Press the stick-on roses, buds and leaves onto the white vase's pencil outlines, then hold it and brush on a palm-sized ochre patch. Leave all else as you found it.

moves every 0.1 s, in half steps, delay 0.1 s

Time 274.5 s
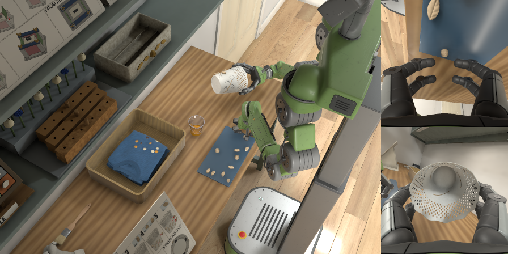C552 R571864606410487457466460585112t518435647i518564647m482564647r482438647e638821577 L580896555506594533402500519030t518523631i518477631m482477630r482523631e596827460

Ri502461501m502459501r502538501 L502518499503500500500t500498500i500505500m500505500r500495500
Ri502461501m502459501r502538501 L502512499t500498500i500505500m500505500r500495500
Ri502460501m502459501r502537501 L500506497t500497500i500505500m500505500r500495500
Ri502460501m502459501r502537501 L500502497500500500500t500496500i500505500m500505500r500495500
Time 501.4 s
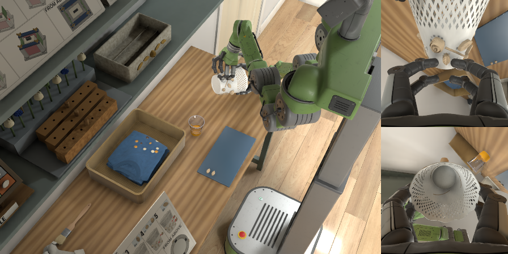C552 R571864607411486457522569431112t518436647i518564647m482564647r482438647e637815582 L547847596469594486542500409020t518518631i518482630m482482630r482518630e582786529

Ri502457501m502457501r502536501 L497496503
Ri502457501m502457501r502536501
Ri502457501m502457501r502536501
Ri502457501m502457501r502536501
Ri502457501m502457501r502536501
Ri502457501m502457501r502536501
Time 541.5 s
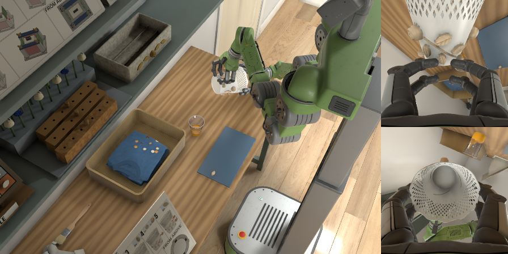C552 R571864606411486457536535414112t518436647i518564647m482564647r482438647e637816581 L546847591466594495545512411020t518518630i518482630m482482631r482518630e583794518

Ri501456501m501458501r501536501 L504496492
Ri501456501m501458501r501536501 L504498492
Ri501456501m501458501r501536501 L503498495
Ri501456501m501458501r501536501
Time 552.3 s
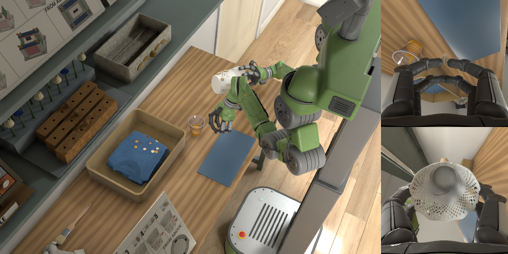C552 R571864606411486457479597512112t518436647i518564647m482564647r482438647e638825573 L543867542468594488537501407008t518512631i518489631m482494630r482506630e590811477

R500498497 L510430602503550500500
L513430602503552500500
L513430602503552500500
L513434602503552500500i500513492m500509494r500491494
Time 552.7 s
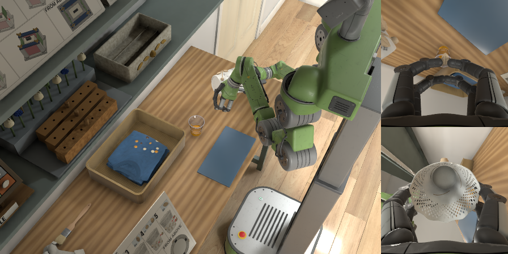C552 R571864606411486457479597512112t518436647i518564647m482564647r482438647e638825573 L545853563465594501501501400008t518512631i518489631m482494630r482506630e588807489

L514436603503554500500t500493496i500512493m500508495r500492495
L515442605500556500500t500494497i500510494m500507496r500493496
L515450608498556501500t500493496i500512493m500508495r500492495
L516470609498556501500i500513492m500509494r500491494
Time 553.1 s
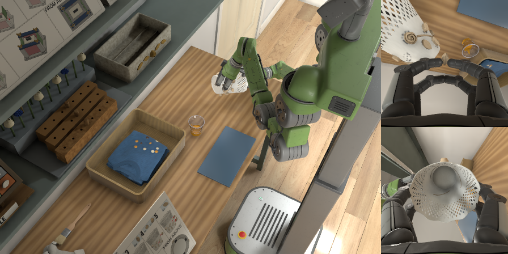C552 R571864606411486457479597512112t518436647i518564647m482564647r482438647e638825573 L548842586468594513463501407008t518512631i518489631m482494630r482506630e585802505

L517490601500552500500t500491495i500514491m500510493r500490493
L513510568500538500500
L507520533500522500500r500490494
L502518509
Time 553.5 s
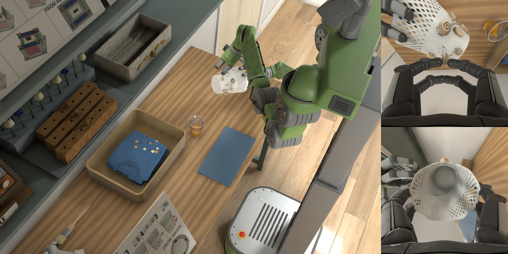C552 R571864607411486457479597512112t518436647i518564647m482564647r482438647e639825573 L550842602473594520439499421008t518512631i518489631m482494630r482506630e584799515

L500508500503504500500
hold
L502500496
hold
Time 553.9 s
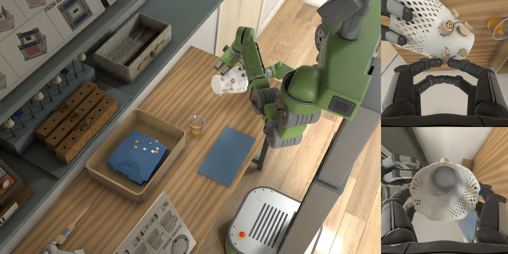C552 R571864606411486457479597512112t518436647i518564647m482564647r482438647e639825573 L550843602473594521438500422008t518512631i518489631m482494630r482506630e584799515

hold
L502508496500496500500
L502516493500494500500
L503516495
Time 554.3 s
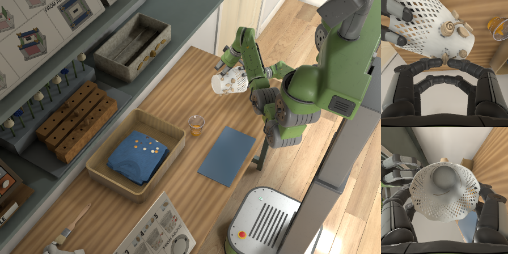C552 R571864606411486457479597512112t518436647i518564647m482564647r482438647e639825573 L550845602472594520439499420008t518512631i518489631m482494630r482506630e584800515

L502508496
hold
hold
hold
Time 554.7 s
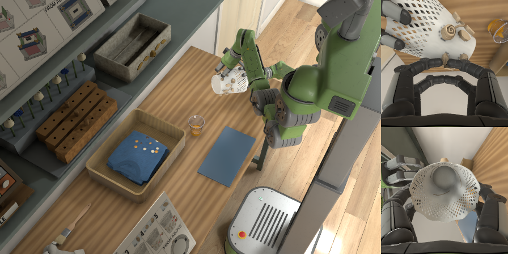C552 R571864606411486457479597512112t518436647i518564647m482564647r482438647e639825573 L551847602472594520440500420008t518512631i518489631m482494630r482506630e584800515

L502500496
Lt500494496i500511493m500508495r500492495
L502498496t500498499i500504498m500503499r500497499
Lt500501500i500499500m500499500r500501500
L502496499500506500500t500502500
L503494500500516500500t500503500i500498500m500498500r500502500
L501490502501528502500t500503500i500497500m500498500r500502500
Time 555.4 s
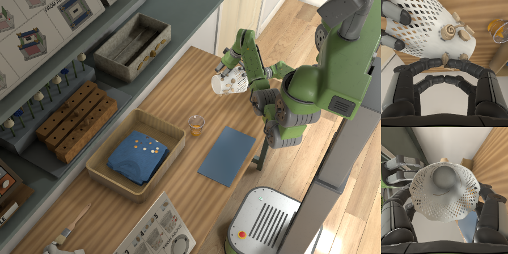C552 R571864606411486457479597512112t518436647i518564647m482564647r482438647e638825573 L551846602473594521438499422010t518513631i518488631m482493630r482508630e584800514

L498488501501536502500t500506500i500493500m500491500r500509500
L489490496500538500500t500504499i500495499m500490500r500509500
L485496492502536499500r500508500
L488502492502524499500t501500500
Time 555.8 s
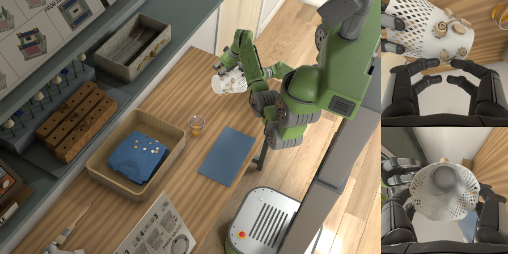C552 R571864606411486457479597512112t518436647i518564647m482564647r482438647e638825573 L550845603479594527421499439020t518519631i518482631m482485630r482515630e582802512

L495506494
L500506497
L503506497
L503504497
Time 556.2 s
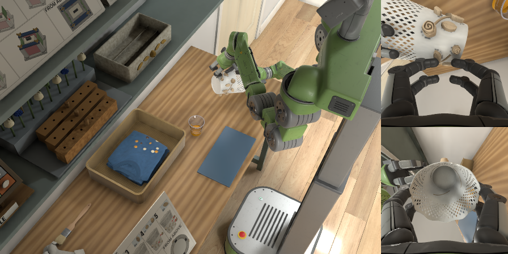C552 R571864606411486457479597512112t518436647i518564647m482564647r482438647e639825573 L548846602481594529416500445021t519518631i518482630m482482630r482518630e581803511

hold
L500494497
L503490497i500499502
L510490499
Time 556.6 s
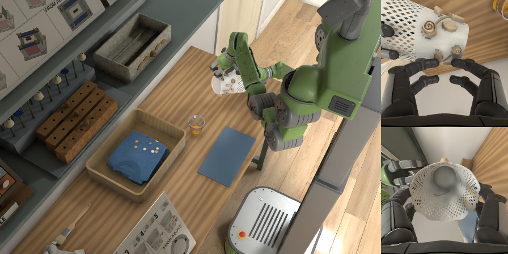C552 R571864606411486457479597512112t518436647i518564647m482564647r482438647e639825573 L549846602481594529416500445020t519518631i518482630m482482630r482518630e581802511

L515498503
L513504502
L506508498i500500499
L502506496
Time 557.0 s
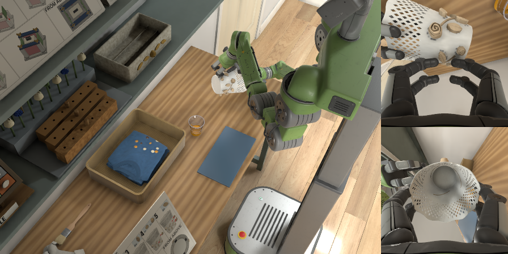C552 R571864606411486457479597512112t518436647i518564647m482564647r482438647e639825573 L551846603481594529416500445021t519518631i518482631m482482630r482518630e582802512

hold
Le498506507
hold
L500498497
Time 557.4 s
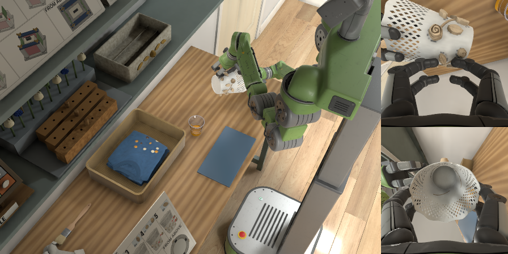C552 R571864606411486457479597512112t518436647i518564647m482564647r482438647e639825573 L551847603481594529416500445021t519518631i518482630m482482630r482518630e582803511

hold
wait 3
L500498494
hold
hold
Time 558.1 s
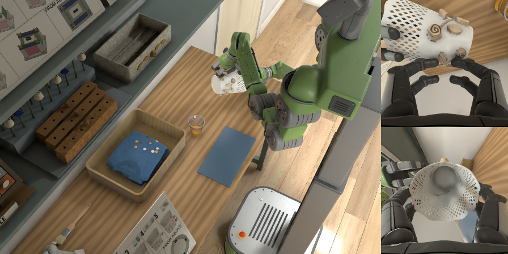C552 R571864606411486457479597512112t518436647i518564647m482564647r482438647e638825573 L551847603481594529416500445021t519518631i518482630m482482630r482518630e582803511

hold
L499498496
L496498495
hold
L499498496
Li500501500
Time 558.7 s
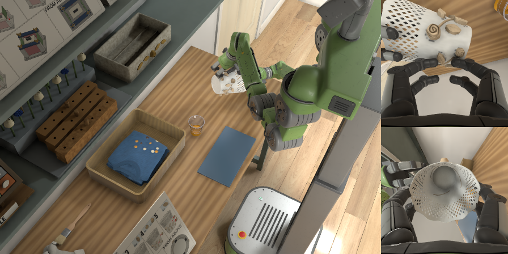C552 R571864606411486457479597512112t518436647i518564647m482564647r482438647e639825573 L550847602481594529416500445022t519518631i518481631m482482630r482518630e582803511

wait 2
L499498496
Li500502500
hold
L500496497
hold
Li500503499
L503500497
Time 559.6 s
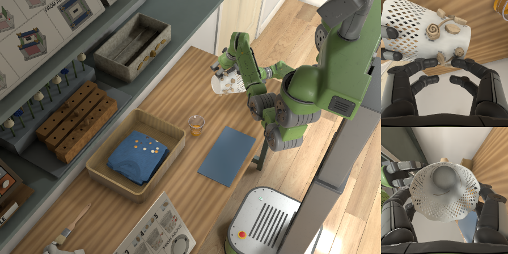C552 R571864606411486457479597512112t518436647i518564647m482564647r482438647e639825573 L550846602481594529416500445022t519518631i518481631m482482630r482518630e582803511

L504502499
Li500503499
hold
L499498496
L498498494
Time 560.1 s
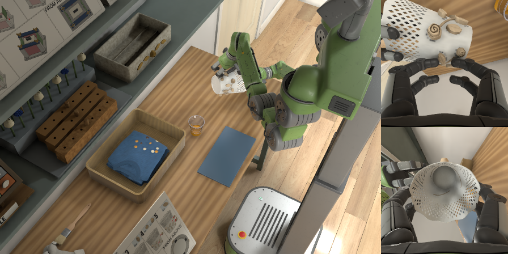C552 R571864606411486457479597512112t518436647i518564647m482564647r482438647e639825573 L550847603481594529416500445020t519518631i518483630m482482630r482518630e582803511

hold
L499498496
Li500502499
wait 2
L502498499
L504496502
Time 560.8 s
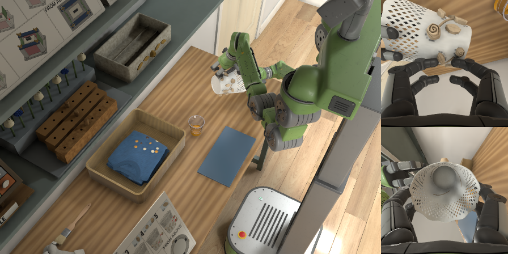C552 R571864606411486457479597512112t518436647i518564647m482564647r482438647e639825573 L550846602481594529416500445021t519518631i518482631m482482630r482518630e582803511

L504482502
L504462499
L503442497i500499500
R500498497503500503500 L502434496
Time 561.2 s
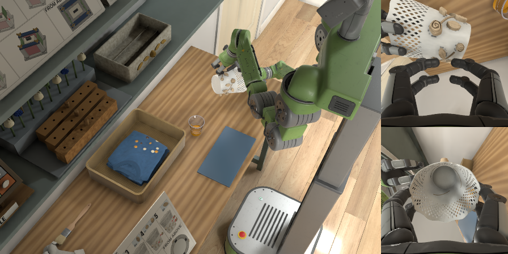C552 R571864606411486457479597512112t518436647i518564647m482564647r482438647e639825573 L551842603481594529416500445019t519518631i518484630m482482630r482518630e582802512

R500498497515502508500 L500444497
R500498497531506515500 L500462497
R502498496541508520500 L500480497
R502496496546508524500
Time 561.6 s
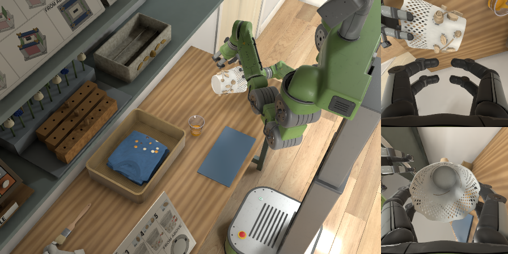C552 R571864606411486457471591530112t518436647i518564647m482564647r482438647e639826572 L551832603481594529416500445020t519518631i518482630m482482630r482518630e581797514

R500496497552508527500
R500498497557508527500
R500498497561510529500
R500498497564510532500
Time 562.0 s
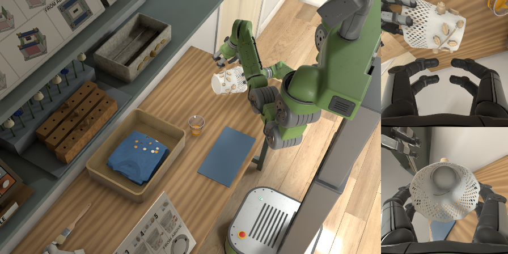C552 R571864606411486457459566564112t518436647i518564647m482564647r482438647e639828571 L550832603481594529416500445020t519518631i518482630m482482630r482518630e581797514

R500496497568510534500
R500496497571510534500
R502498496574512537500
R502498499575512539500
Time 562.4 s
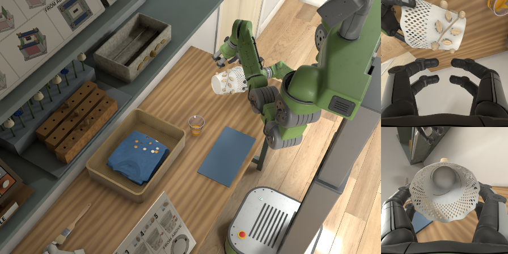C552 R571864606411486457455523586112t518436647i518564647m482564647r482438647e639829570 L550832603481594529416500445020t519518631i518482630m482482630r482518630e581797514

R500498497578512539500
R500498497579512538500
R502498496580514539500
R502496499582514541500
